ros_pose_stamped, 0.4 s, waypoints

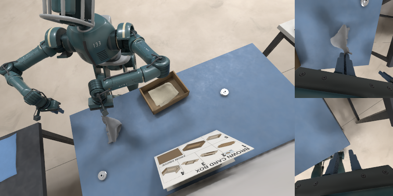R 431 -231 932, 0 0 -100, 9 -100 0, 28. L 467 110 1029, 18 -17 -97, 24 -95 21, 3. Base. Camera 724 438 1776, -41 -12 -90, -5 99 -11
right_pose: {position: {x: 0.4310, y: -0.2308, z: 0.9316}, orientation: {x: -0.999, y: -0.045, z: -0.001, w: 0.001}}
right_gripper: {position: 0.0282}
left_pose: {position: {x: 0.4668, y: 0.1095, z: 1.0291}, orientation: {x: 0.983, y: 0.132, z: 0.081, w: 0.096}}
left_gripper: {position: 0.0027}
base: {forward: 0.0000, left: 0.0000, turn_left: 0.000}

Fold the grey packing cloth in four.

right_pose: {position: {x: 0.4310, y: -0.2313, z: 0.9317}, orientation: {x: -0.999, y: -0.045, z: -0.002, w: 0.001}}
left_pose: {position: {x: 0.4451, y: 0.1370, z: 1.0007}, orientation: {x: 0.981, y: 0.132, z: 0.099, w: 0.106}}
left_gripper: {position: 0.0051}
base: {forward: 0.0001, left: -0.0003, turn_left: -0.001}
